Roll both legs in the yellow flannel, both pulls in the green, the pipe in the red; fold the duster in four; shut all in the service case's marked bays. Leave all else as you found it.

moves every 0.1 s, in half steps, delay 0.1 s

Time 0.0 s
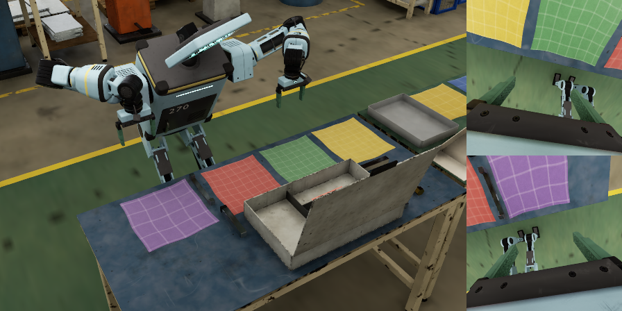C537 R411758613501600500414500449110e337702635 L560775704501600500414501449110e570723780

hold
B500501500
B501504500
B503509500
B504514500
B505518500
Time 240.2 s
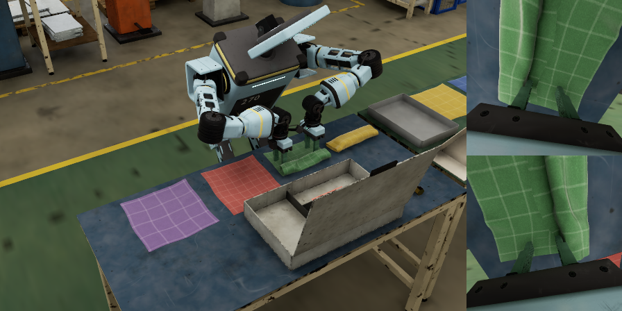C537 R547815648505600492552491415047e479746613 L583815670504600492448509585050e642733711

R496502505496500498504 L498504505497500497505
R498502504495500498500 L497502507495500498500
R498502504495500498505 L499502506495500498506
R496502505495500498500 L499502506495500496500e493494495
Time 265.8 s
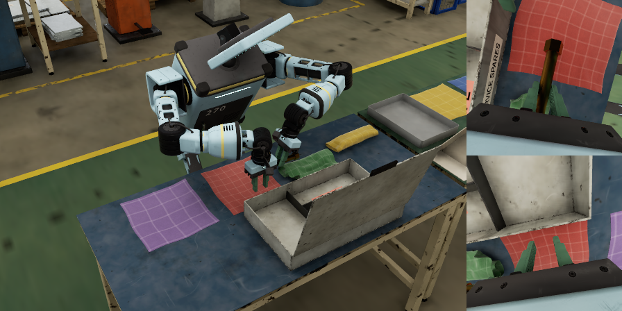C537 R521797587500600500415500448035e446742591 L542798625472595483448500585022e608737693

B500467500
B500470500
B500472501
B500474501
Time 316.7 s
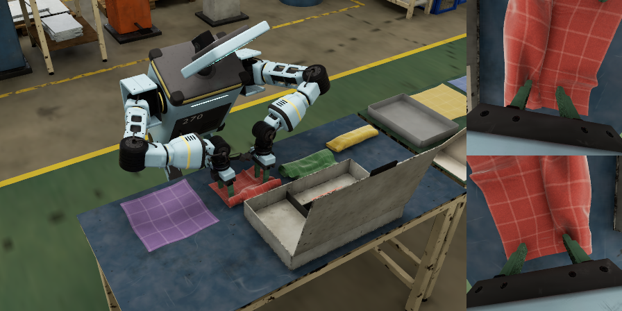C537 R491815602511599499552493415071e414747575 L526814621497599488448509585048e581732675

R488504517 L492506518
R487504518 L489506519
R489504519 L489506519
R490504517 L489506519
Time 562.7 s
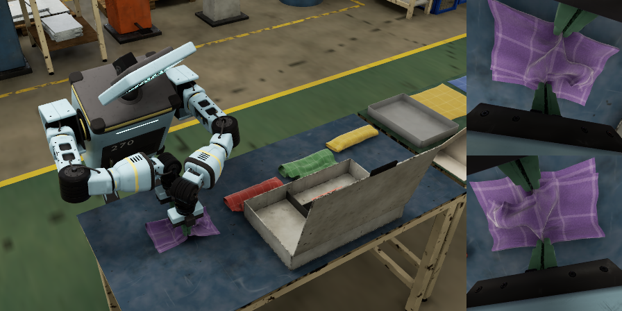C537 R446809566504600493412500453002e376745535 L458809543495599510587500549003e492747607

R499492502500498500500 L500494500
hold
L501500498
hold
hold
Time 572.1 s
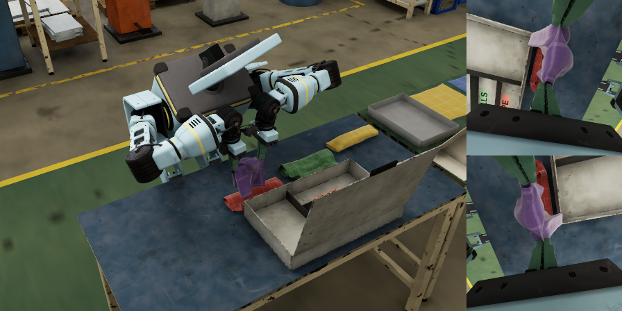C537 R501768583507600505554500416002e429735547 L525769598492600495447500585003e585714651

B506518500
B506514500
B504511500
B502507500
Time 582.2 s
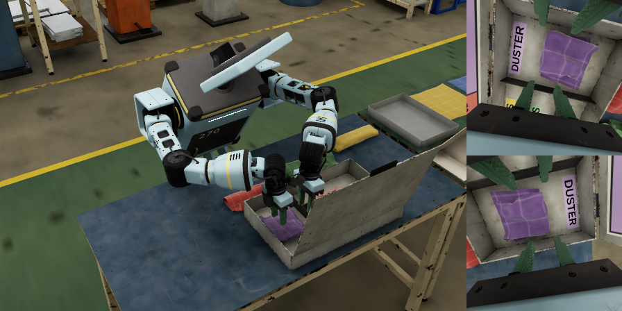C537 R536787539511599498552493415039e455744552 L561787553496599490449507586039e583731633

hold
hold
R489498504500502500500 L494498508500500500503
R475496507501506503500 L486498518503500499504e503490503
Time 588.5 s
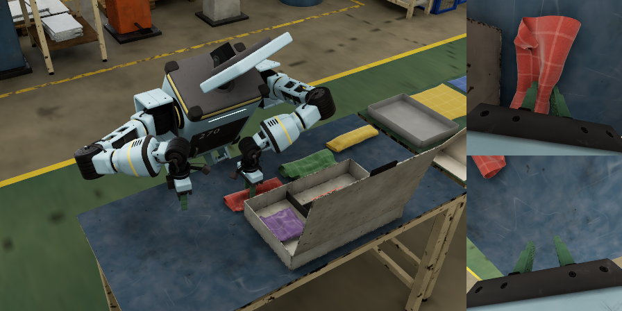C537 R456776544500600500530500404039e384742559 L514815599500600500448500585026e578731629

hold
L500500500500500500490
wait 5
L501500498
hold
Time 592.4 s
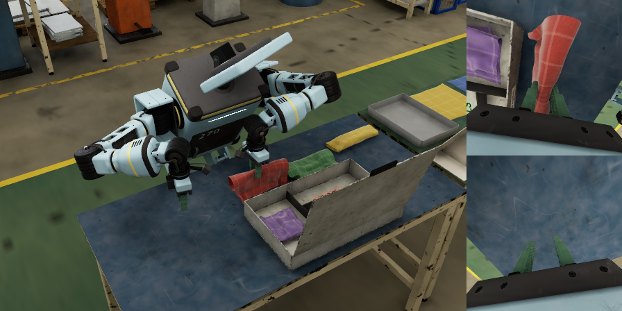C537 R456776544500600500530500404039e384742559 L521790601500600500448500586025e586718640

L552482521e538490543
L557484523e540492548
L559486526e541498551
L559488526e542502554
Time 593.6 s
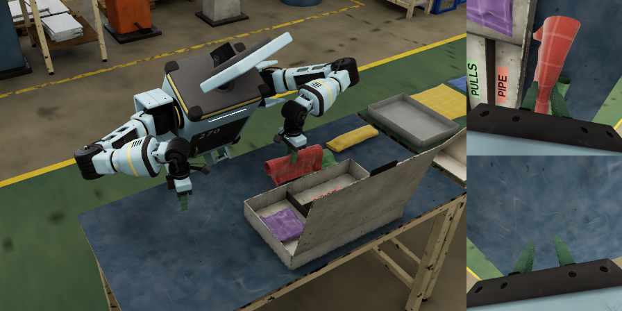C537 R456776544500600500530500404039e384742559 L557786616500600500448500586025e609722674

L553506524
L550506520e514510548
L542504519
L533502515
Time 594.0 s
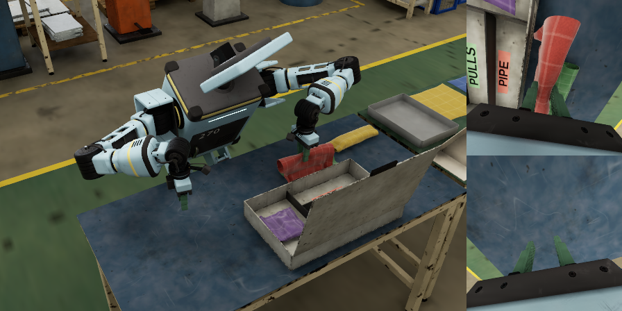C537 R456776544500600500530500405039e384742559 L567787621500600500448500586025e612725682

L524502511
L516502507
hold
hold
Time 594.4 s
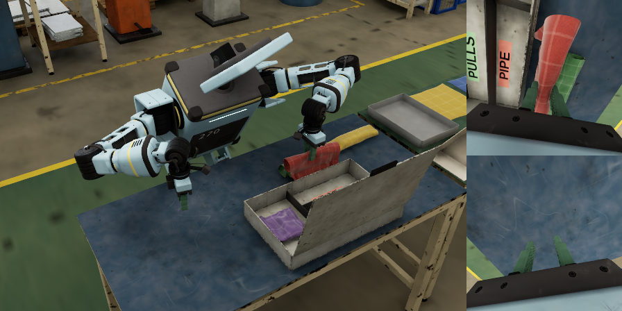C537 R456776544500600500530500404039e384742559 L573788623500600500448500586025e613727688

L500498500
hold
hold
hold
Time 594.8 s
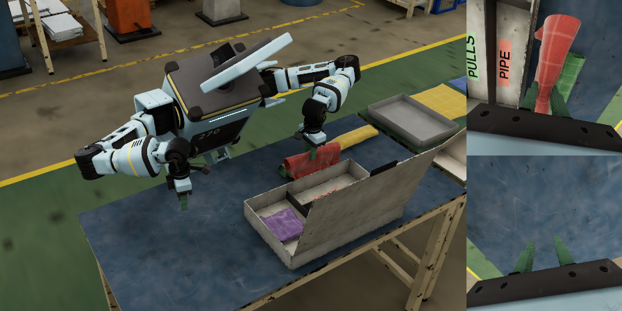C537 R456776544500600500530500404039e384742559 L573788623500600500448500586025e614727688

hold
L504506495502500501500
L509514491
L512516488504500502500
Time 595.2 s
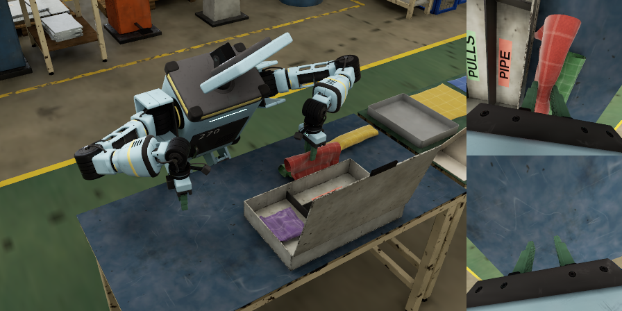C537 R456776544500600500530500404039e384742559 L574789623499600501448499586025e614728687

L514514484505500502500
L513510482505500502500
L511504481504500502500
L513500480504500502500
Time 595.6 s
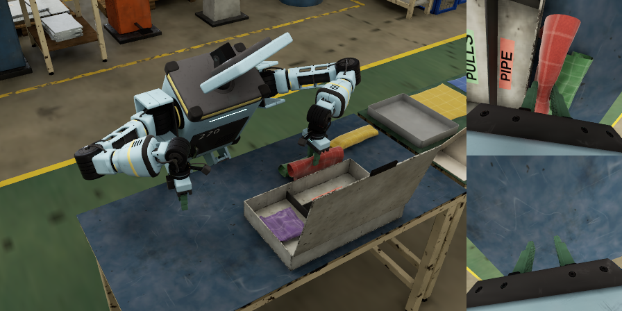C537 R456776544500600500530500404039e384742559 L576792620498600504448495586025e613729684

L514498478503500503500
L515500476503500503500e494494480
L514500478504500502500
L512500477504500502500
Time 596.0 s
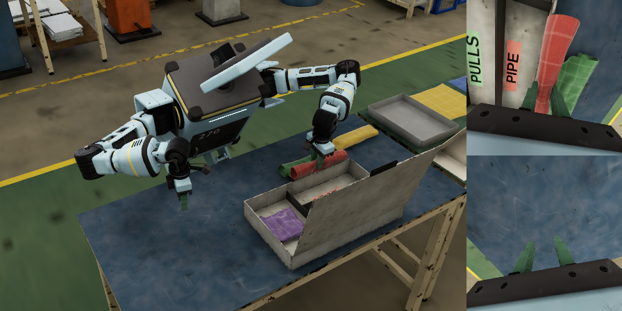C537 R456776544500600500530500404039e384742559 L579792615495600507449492585025e613729681

L512500479504500502500
L513502480
L511504481502500501500
L511506481504500502500
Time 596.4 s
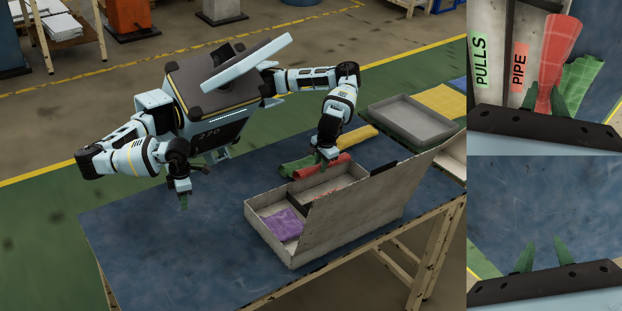C537 R456776544500600500530500404039e384742559 L582793610494599509449489585025e612729676

L510508483504500502500
L508510486
L507512490502500501500
L504514495
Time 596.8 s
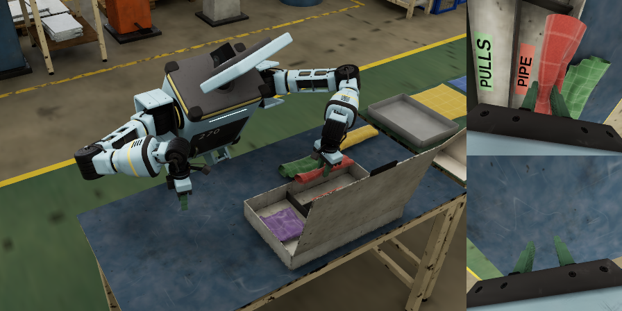C537 R456776544500600500530500404039e384742559 L584795607493599511449487585025e611730673

L501516498
L501518498
L500518500
L500520500
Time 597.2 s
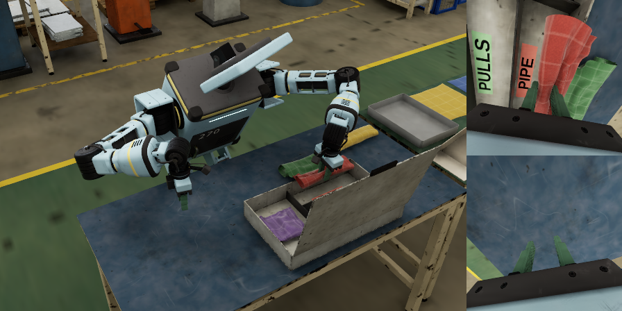C537 R456776544500600500530500404039e384742559 L585798606493599512449486585025e611732671

L500522500e501506498
L500522500e500506496
L500520500e500502500
L500522500
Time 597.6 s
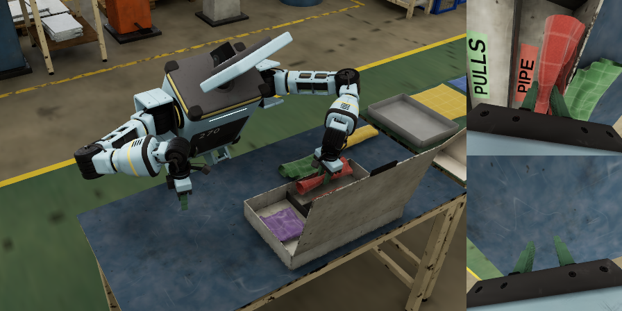C537 R456776544500600500530500404039e384742559 L585803606493599512449486585025e611734671

L498520499498500499500
L500520500
L499522502498500499500
L500520500496500498500
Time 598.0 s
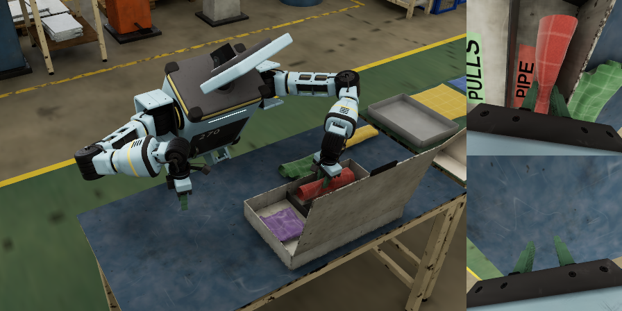C537 R456776544500600500530500404039e384743559 L585808606493599511449487585025e611736670

L500518500496500498500
L500512500
L500508500498500499500
hold
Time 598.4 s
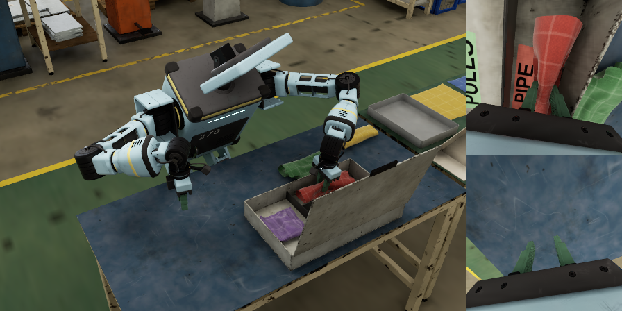C537 R456776544500600500530500404039e384743559 L585812606494599509449489585025e612738671

hold
hold
hold
L500504500502500501510
L500502500504500502500
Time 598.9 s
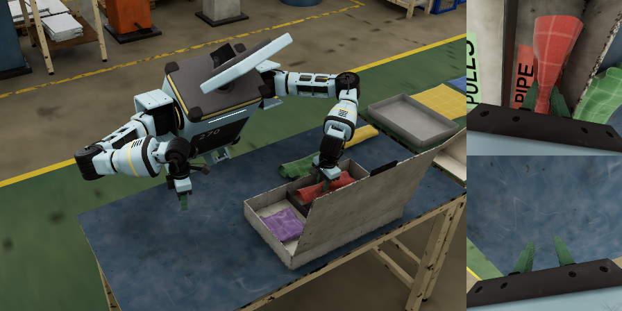C537 R456776544500600500530500404039e384743559 L585812605495600508449490585025e612738671

L500500500504500502504
L501496498
L501496498
L502490496
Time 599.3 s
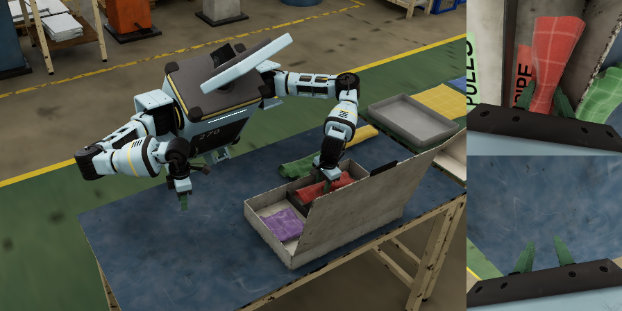C537 R456776544500600500530500404039e384743559 L585812605494599510449488585038e611738670

L503484497
L503474497
L502468496
L501464498
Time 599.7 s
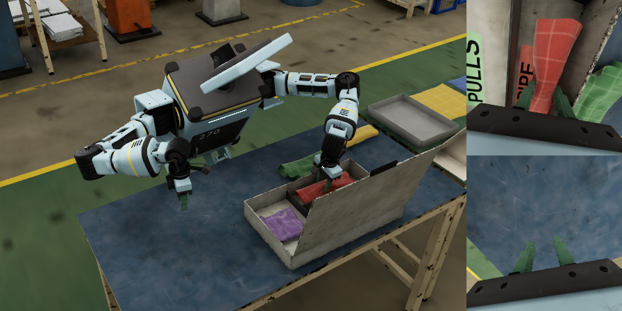C537 R456776544500600500530500404039e384743559 L586808605494599510449488585038e611736670

L501464498500500500503e497480501
L502462501e498476505
L502460501498500499504
L502462505497500497500
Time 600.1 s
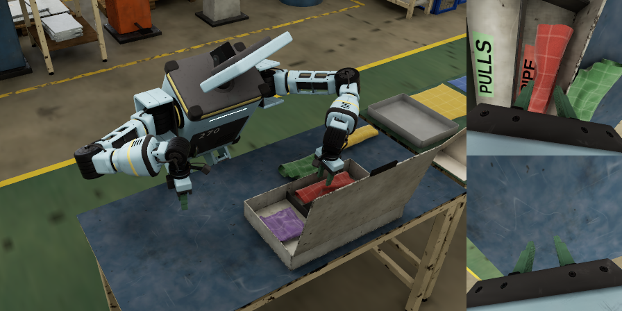C537 R456776544500600500530500405039e384742559 L586800604494599510449488585045e611732672

L502458505495500496500
L502468505495500498500
L503478503496500498500
L501490503
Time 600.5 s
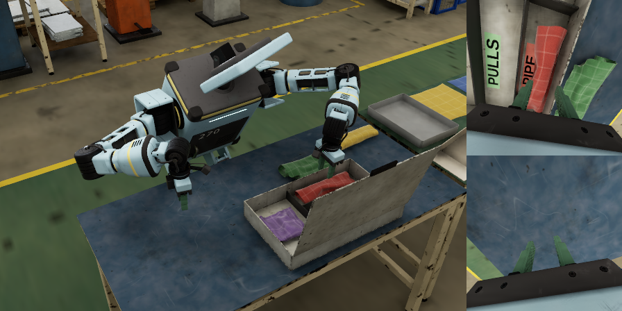C537 R456776544500600500530500404039e384742559 L586792606496600506449493586045e611729675

hold
hold
L497498512500500500504
L494498528498500499508
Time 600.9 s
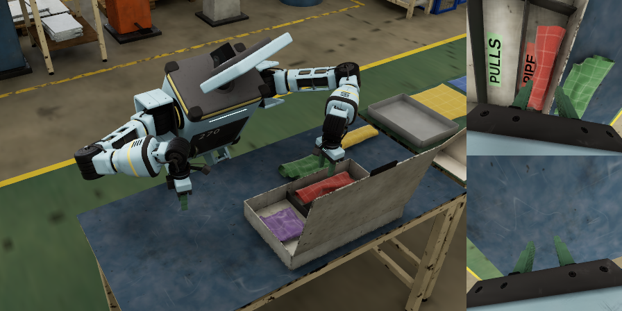C537 R456776544500600500530500404039e384742559 L586791606496600506449493586045e612729676

L490496546
L486494557498500499504e509496548
L483494563e508494552
L481498562e508500552
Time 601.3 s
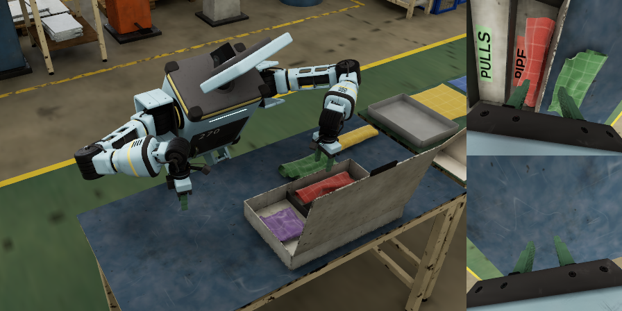C537 R456776544500600500530500404039e384742559 L584790616497600504449495586057e614728686

L481502557e507508544
L481506553502500501505e504506539
L479512552
L476518553502500501500
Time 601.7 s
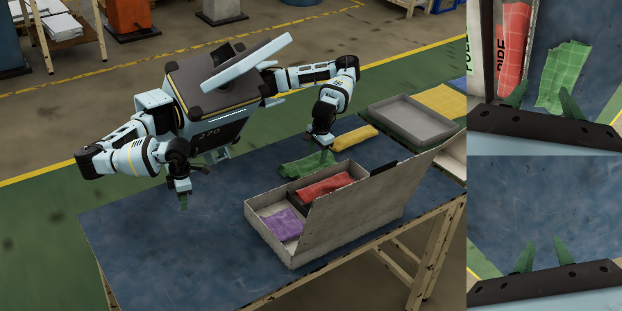C537 R456776544500600500530500404039e384742559 L580790627497600505449495586062e615729693

L476520553504500502500
L477522551504500502504
L481520544
L484518537501500503500
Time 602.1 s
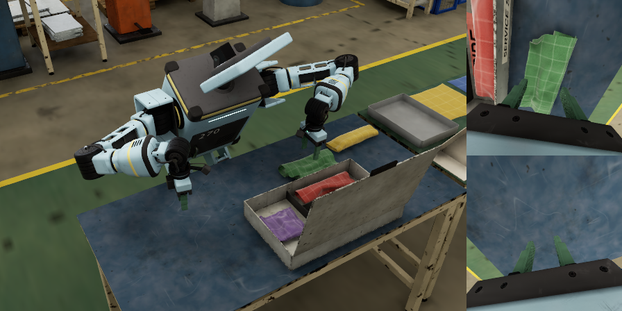C537 R456776544500600500530500404039e384742559 L574795640496600506449493586066e615734702

L488514527
L492510518502500501500
L496504509
hold
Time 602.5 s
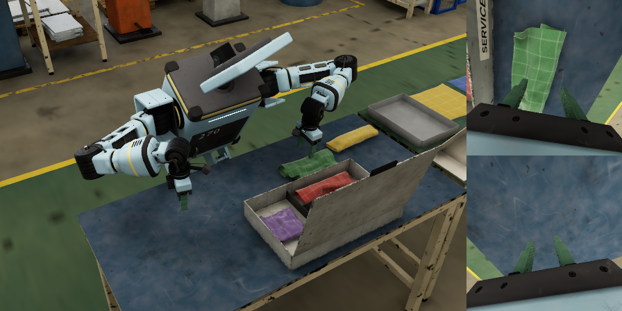C537 R456776544500600500530500404039e384742559 L572798645495600507449492585066e616736705

hold
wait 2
L501508498
L501516498498500499503
L502524501496498498500e499504502
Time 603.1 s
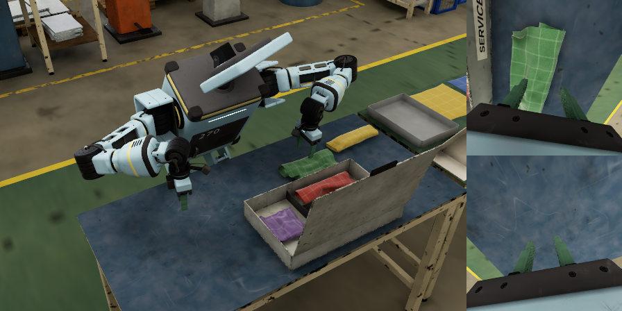C537 R456776544500600500530500404039e384742559 L572799645496600507449492585066e616736705

L502532501495498498500
L502534501
L500532500498500499500
L500526500
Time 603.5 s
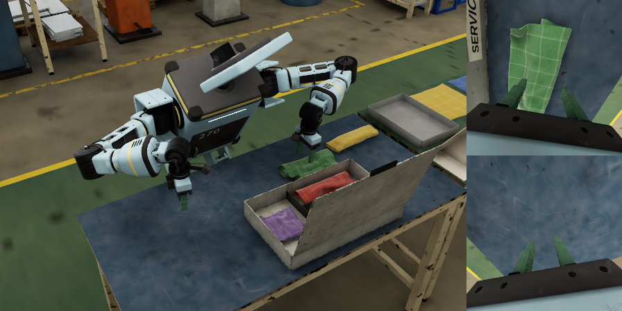C537 R456776544500600500530500405039e384742559 L572805645497600504448495585069e616738706

L500524500
L500524500
L500522500
L500520500
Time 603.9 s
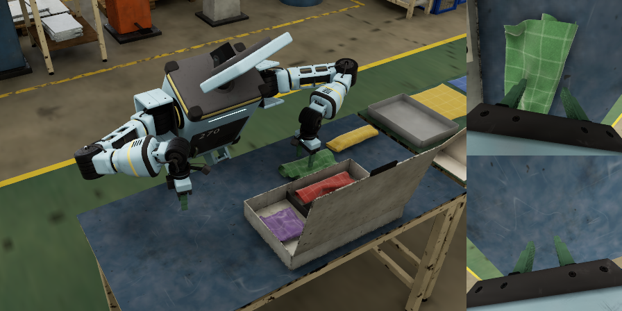C537 R456776544500600500530500405039e384742559 L572811645497600504448495585069e616740705

L498516499
L500512500
L500508500
hold
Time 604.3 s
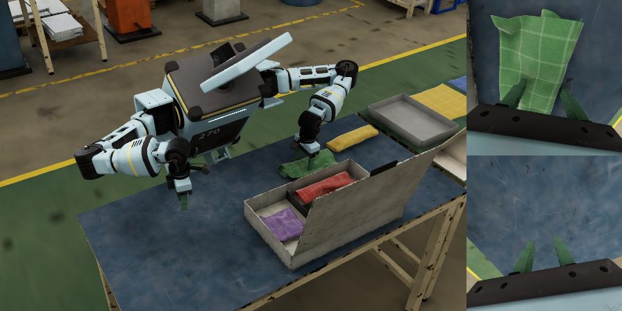C537 R456776544500600500530500404039e384742559 L572815645497600504448495585069e616742704

L500502500
hold
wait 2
L500500500500500500492
hold
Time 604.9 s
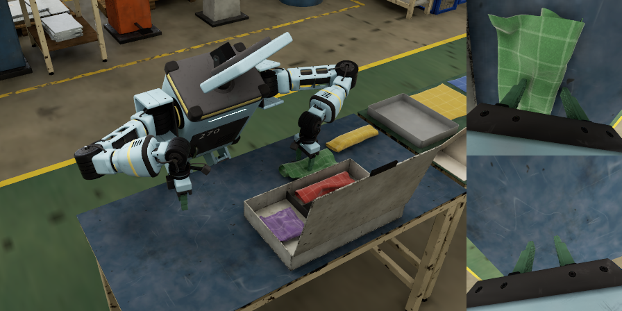C537 R456776544500600500530500404039e384742559 L572815645497600504448495585068e616742704

hold
hold
L500500500500500500492
hold
L500500500500500500490
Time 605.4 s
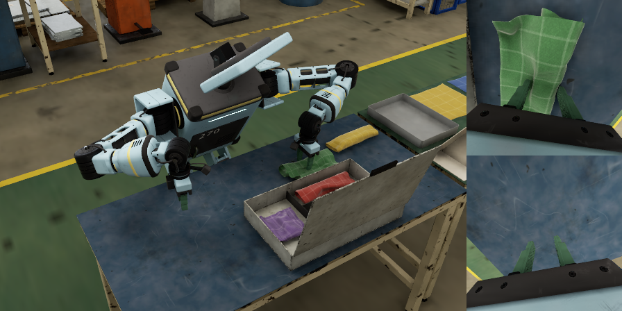C537 R456776544500600500530500404039e384742559 L572815645497600504448495585053e616742704

L499500502500500500490
L499502502500500500493
hold
L500500500
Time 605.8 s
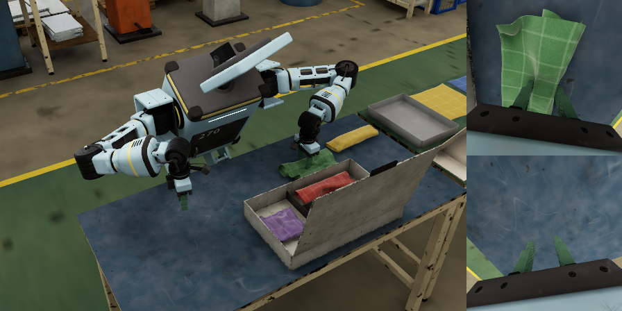C537 R456776544500600500530500404039e384742559 L572815645498600504448496585043e616742704

L500500500500500500490
hold
hold
hold
L500502500
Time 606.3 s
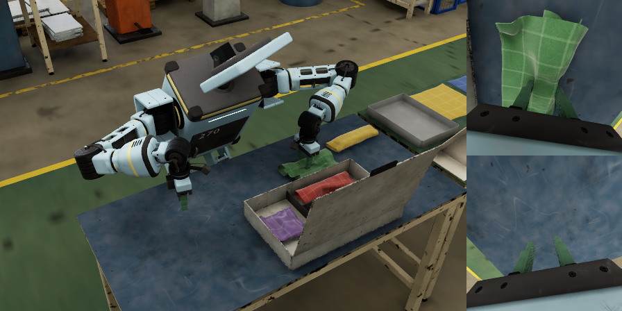C537 R456776544500600500530500404039e384742559 L572815645498600503448496585043e616742704

hold
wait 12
L500498500
L500494500
L500488500
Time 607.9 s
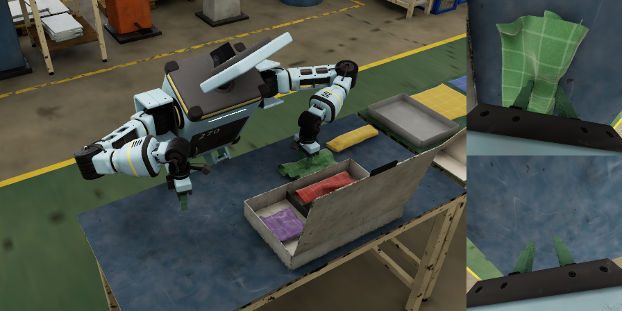C537 R456776544500600500530500404039e384742559 L572814645498600503448496585043e616742704

L501482498
L503482499502500501490e498486499
L503482497500500500490
L501486498500500500490
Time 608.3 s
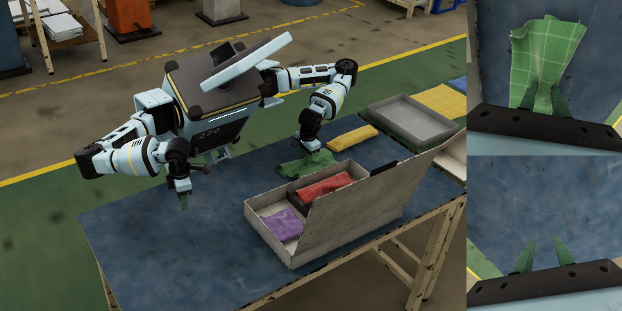C537 R456776544500600500530500404039e384741559 L573810645498600503448496585023e616739705

L500490500500500500490
L501494498500500500491
L500498500500500500494
hold
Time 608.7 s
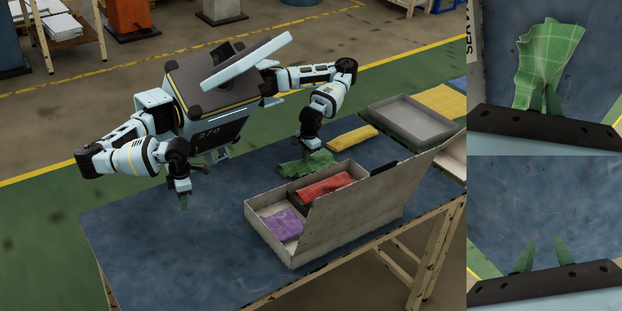C537 R456776544500600500530500404039e384742559 L572809645497600504448496585004e616739705

L500500500500500500495
hold
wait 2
L500498500
L500496500
